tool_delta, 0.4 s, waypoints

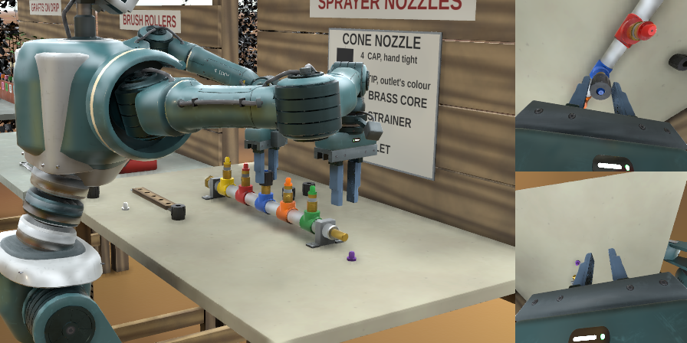R 156 330 1310, 0 100 1, -79 0 -62, 28. L 22 395 1768, 0 100 0, 61 0 79, 40. Base. Camera 499, 0 21 98, 100 0 0

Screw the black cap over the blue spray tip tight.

R500500500500500500500 L500499501499500534460 B500500500
